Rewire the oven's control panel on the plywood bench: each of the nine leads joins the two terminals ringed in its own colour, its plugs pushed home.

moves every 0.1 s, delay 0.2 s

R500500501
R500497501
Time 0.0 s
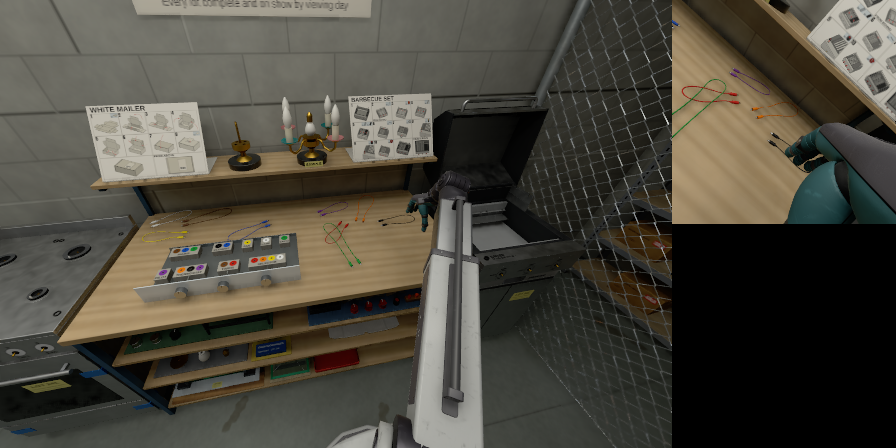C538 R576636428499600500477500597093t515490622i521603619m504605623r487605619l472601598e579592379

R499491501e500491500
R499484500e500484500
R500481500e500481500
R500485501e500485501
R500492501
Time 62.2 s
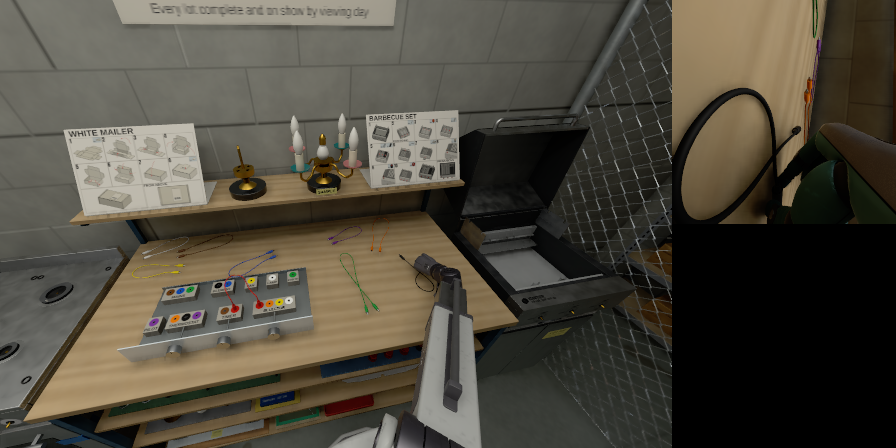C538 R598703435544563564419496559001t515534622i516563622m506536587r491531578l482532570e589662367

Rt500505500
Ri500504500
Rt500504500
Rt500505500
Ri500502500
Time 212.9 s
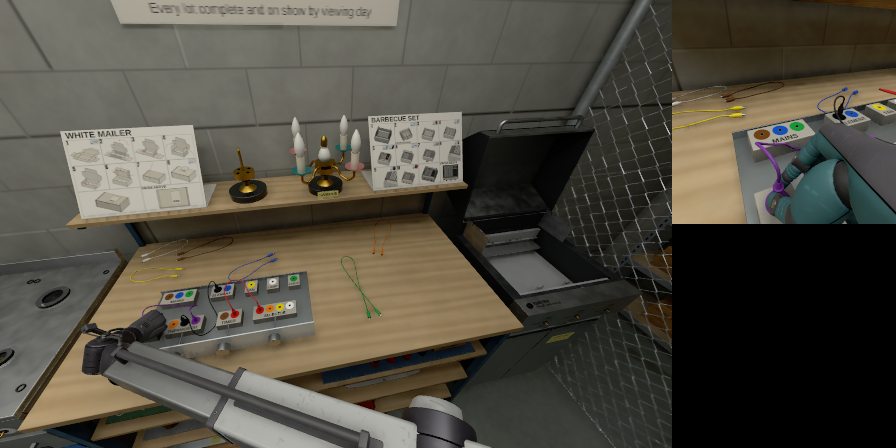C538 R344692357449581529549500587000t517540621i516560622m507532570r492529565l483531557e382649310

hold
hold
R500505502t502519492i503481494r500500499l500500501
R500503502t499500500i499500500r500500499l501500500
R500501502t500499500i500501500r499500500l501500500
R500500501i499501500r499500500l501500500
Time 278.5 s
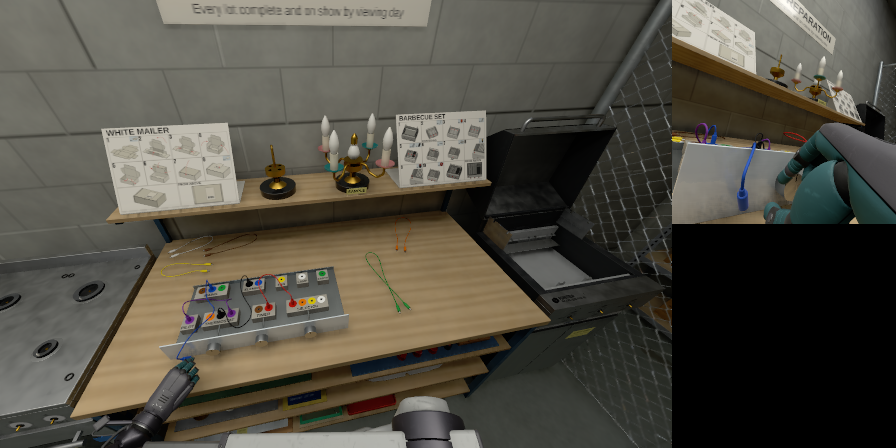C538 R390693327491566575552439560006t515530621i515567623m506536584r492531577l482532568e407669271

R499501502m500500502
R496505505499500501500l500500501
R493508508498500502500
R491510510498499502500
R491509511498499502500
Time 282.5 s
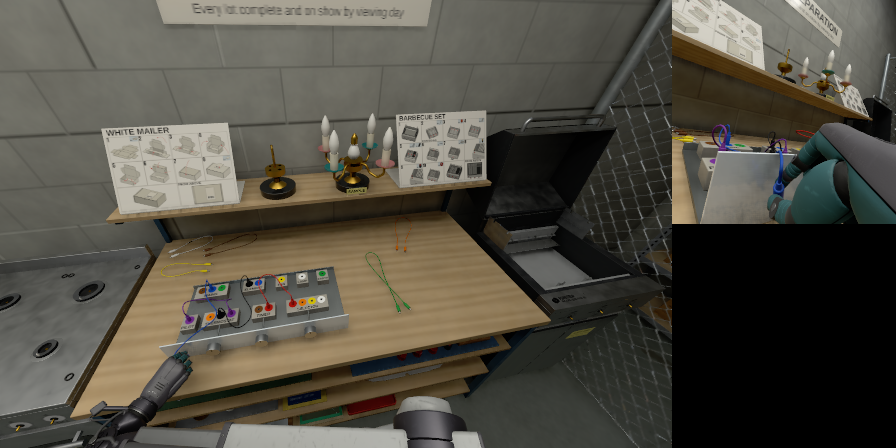C538 R383694333489568572554443562000t515538621i517560622m507532573r492528566l483530558e401669277

R505478500
R505463502499500501500
R501450506
R502450520497502503500
R507458537494504506500
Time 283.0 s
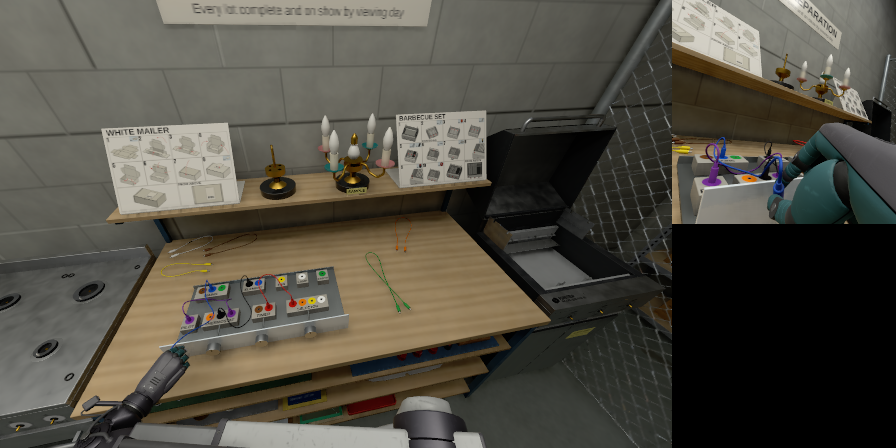C538 R384682334488569572554444563000t515538621i517560622m507532570r492528564l483531556e402661277

R514469549492506509500
R519478554492506510500
R523485556492506510500
R527490556492506510500
R530495554492506510500
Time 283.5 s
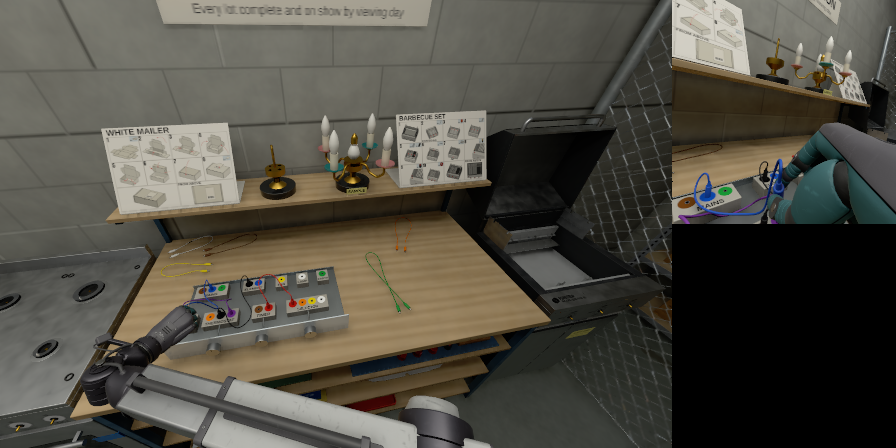C538 R391664358484576563568462563000t515538621i517560622m507532570r492528564l483531556e407635301

R533498552492507510500
R536503551492507510500
R538507549493506509500
R541512546493506509500
R542516542493507509500
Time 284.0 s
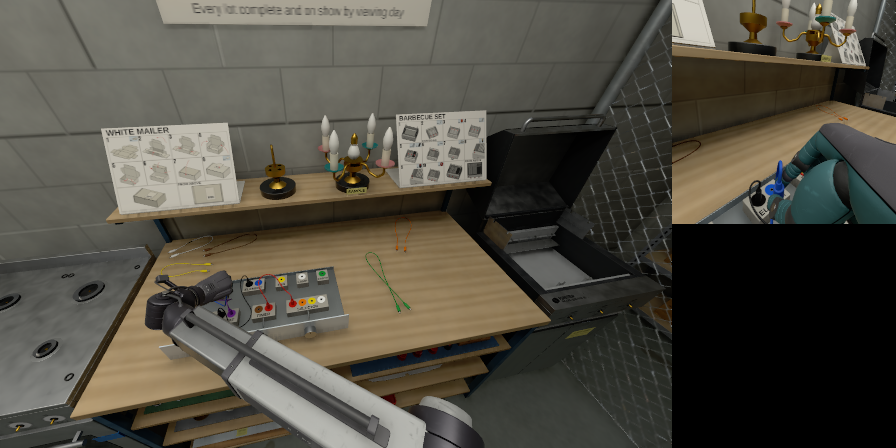C538 R409664385476581553580485558000t515538621i517560622m507532570r492528564l483531556e422628328

R536523534494506507500
R527530523496504505500
R516530512498503503500
R507526505
R501516501t503511496l501500501
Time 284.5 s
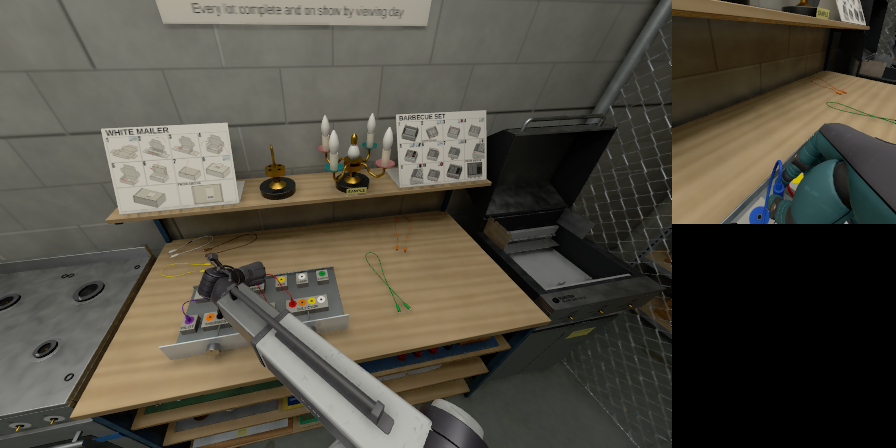C538 R424676400471583548586500552000t515538621i517560622m507532570r492528564l483531556e435632343

R500507500
Rt501511496i501489497
hold
hold
R499503505500500499500t503521491i504479493m500500501r500501500l501500503
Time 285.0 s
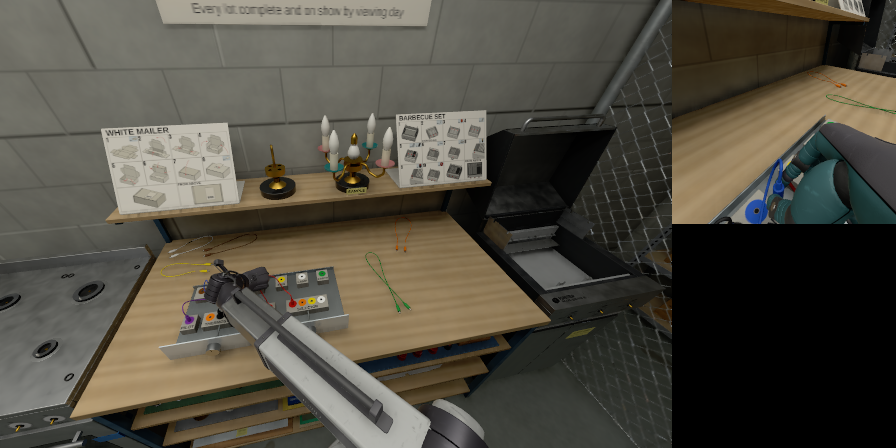C538 R425682400471583548586500551000t515538621i516560622m507532570r492528564l483531556e436639344

R495508511500500498500t505531482i506467485
R493511515t505533481i505465483r500501499l501500502
R492512515501500498500t507533481i503465482r500500498l501500500
R495511511t509533481m500500499
R498510506i506464482
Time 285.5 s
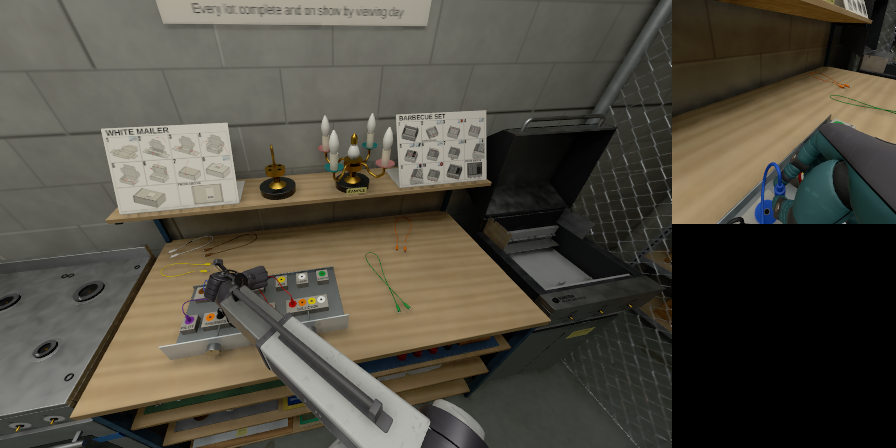C538 R422686405473583549586498551000t510540620i518559622m507532571r492529565l483531557e432643349

R500509502t511534481
R501507500
Rt515536480i506466481
R501501501t520536482i506474483
Rt512527486i502489491
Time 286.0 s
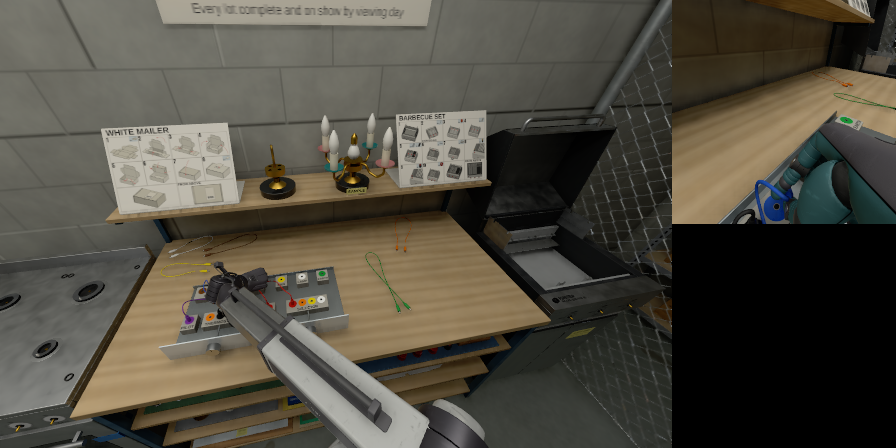C538 R421690406474583549586497551000t507551615i521533612m507533570r492529564l483531557e431647350

Rt510523490i501495496
Rt509516494i500502501m500499498r500500498l500500499
Rt508511498i499507505
R500501501t508513496m500498498
R500502501i499506504l501500501
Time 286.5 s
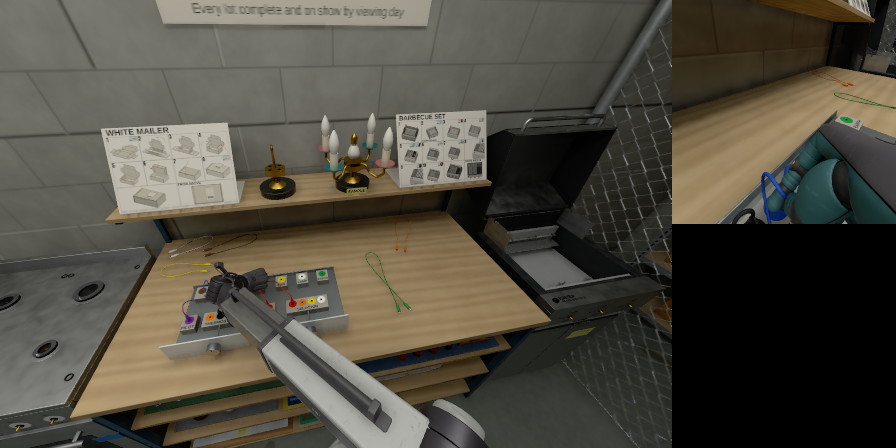C538 R421690406474583549586497551000t509550618i521531610m507534571r492529564l483531556e431647350

R500503501t509517494
R501504501i500503501m500499498
R501504501t509518493
R501504501
R501505501i499503502
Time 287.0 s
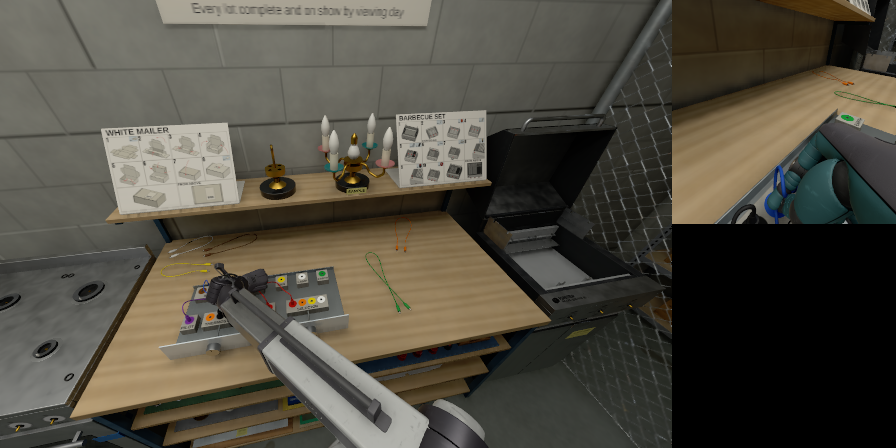C538 R421692406474583549586497551000t508547620i521534612m507534571r492529563l483531556e431648350

R501506501
R500506501
R500505500
R501504500t509520492i500501501
Rt509523489i501498499
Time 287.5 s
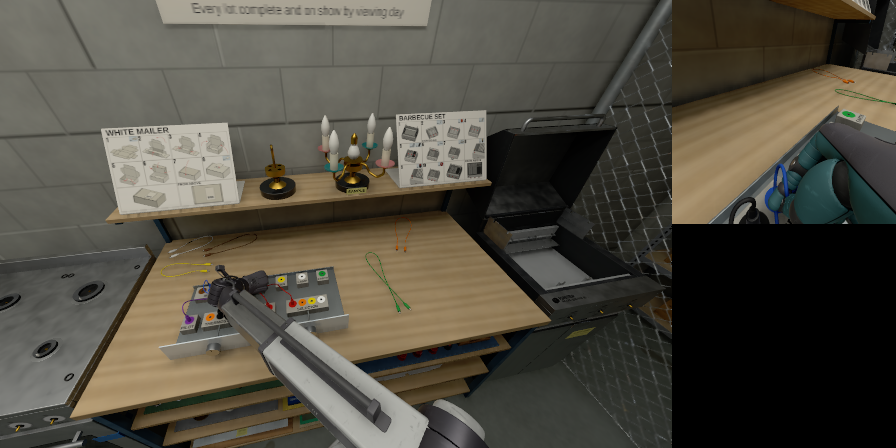C538 R421694406474583549586497551000t508547620i520533611m507534571r492529563l483531556e431650350

Rt510527486i502495496
Rt510530483i502491493
Rt511534479i503487489
R501501502t511535478i503486489
R501498502
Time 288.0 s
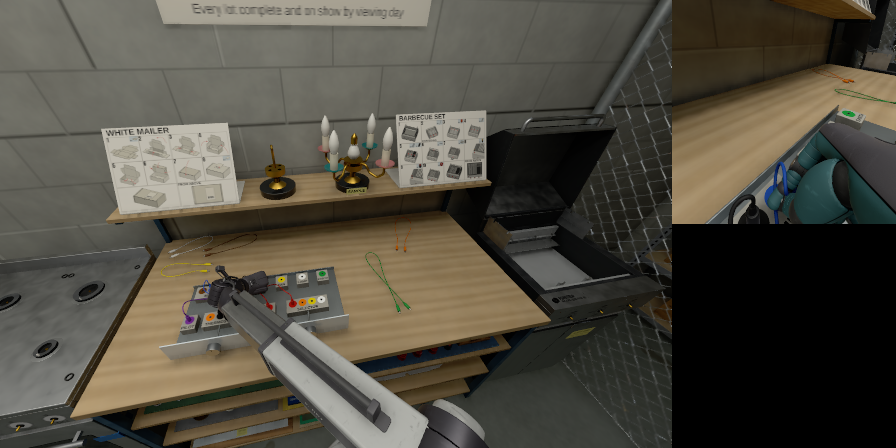C538 R421695406474583549586497551000t510549618i521533611m507534571r492529563l483531556e431650350

R501494502i503488490
R501493501t509526486i501494495
Rt509523488i501496497
Rt509524488i501495497
hold
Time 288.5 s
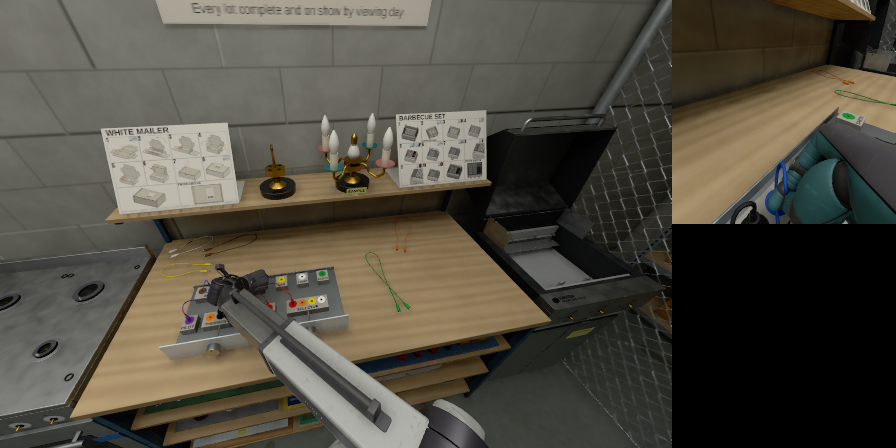C538 R421693406474583549586497551000t509551618i521532611m507534571r492529563l483531556e431649350

Rt509525487
Rt508519492i500501500
Rt508516495i499503502
R500499501t508514496i499505503
R500498502501500499500t508512496i499507504
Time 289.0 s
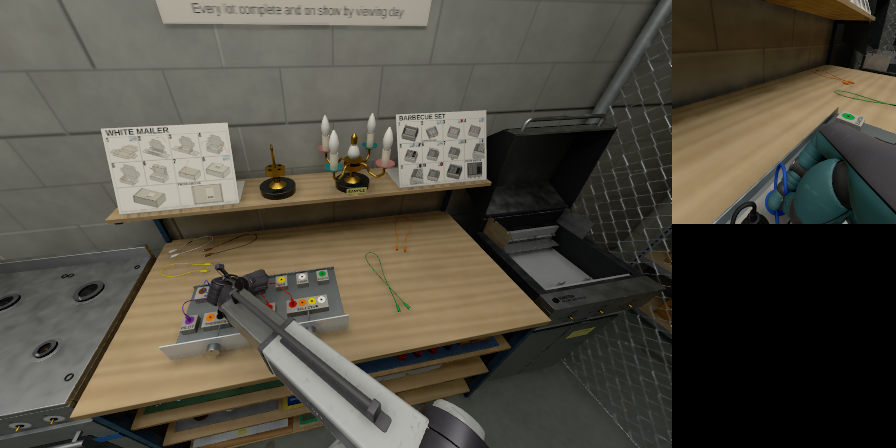C538 R421693406474583549586497551000t509549619i521533611m507534572r492529563l483531556e431649350

R501498503501500498500t508511497i499508504
R501497504502500496500t508510497i499509504
R501496504503500495500t508509498i499510505m500498498
R500496504503500496500m500498499r499500500l501500502
R500497504502500497500t507509498i498510504m500498500r499501500l501500503
